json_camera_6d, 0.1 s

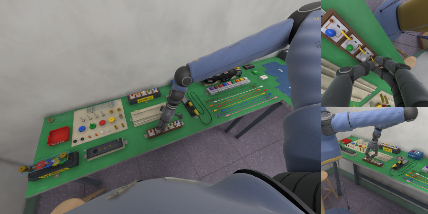R 7 126 748, -27 72 64, -37 53 -76, 0, tips 0 -11 176, 15 9 179, -15 6 177. Base. Head -5 52. Camera 729, 0 -61 -79
{"arm": {"position": [0.007, 0.126, 0.748], "rotation": [0.887, 0.445, -0.123, -0.372, 0.530, -0.762], "gripper": 0.000, "thumb": [0.000, -0.011, 0.176], "index": [0.015, 0.009, 0.179], "middle": [-0.015, 0.006, 0.177]}, "base": [0.000, 0.000, 0.000], "head": [-0.083, 0.909]}

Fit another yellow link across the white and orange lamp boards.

{"arm": {"position": [0.007, 0.126, 0.748], "rotation": [0.887, 0.445, -0.123, -0.372, 0.530, -0.762], "gripper": 0.010, "thumb": [0.000, -0.018, 0.176], "index": [0.015, 0.017, 0.178], "middle": [-0.015, 0.015, 0.177]}, "base": [0.000, 0.000, 0.000], "head": [-0.084, 0.909]}
